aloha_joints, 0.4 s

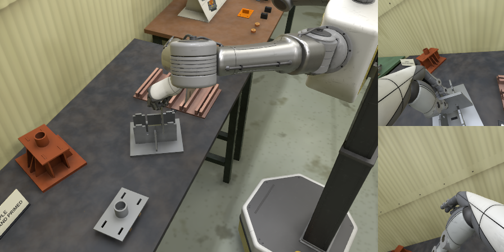R joints 55 30 -3 105 -124 76 -110, 655 -31 503, 13 88 -46, 99 -10 10, 104, tips 9 -10 133, 25 112 135, 7 113 135, -11 113 131. L joints 90 87 -107 125 -132 64 -51, 524 384 170, 18 -19 -97, -62 -78 4, 0, tips 17 -40 134, 30 -54 135, 8 -58 134, -11 -41 64. Torso joints 812. Camera -120 1122 1037, 41 -58 -71, -82 -58 0
[1.565, 1.521, -1.875, 2.177, -2.302, 1.122, -0.895, 0.00, 0.017, -0.040, 0.134, 0.030, -0.054, 0.135, 0.008, -0.058, 0.134, -0.011, -0.041, 0.064, 0.959, 0.524, -0.055, 1.827, -2.159, 1.334, -1.926, 1.00, 0.009, -0.010, 0.133, 0.025, 0.112, 0.135, 0.007, 0.113, 0.135, -0.011, 0.113, 0.131, 0.812]

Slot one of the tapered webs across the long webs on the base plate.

[1.467, 1.455, -1.877, 2.147, -2.405, 1.103, -0.808, 0.00, 0.025, -0.074, 0.118, 0.020, -0.038, 0.127, 0.006, -0.044, 0.126, -0.011, -0.041, 0.064, 0.959, 0.525, -0.055, 1.828, -2.159, 1.334, -1.926, 1.00, 0.009, -0.010, 0.133, 0.025, 0.112, 0.135, 0.007, 0.113, 0.135, -0.011, 0.113, 0.131, 0.812]
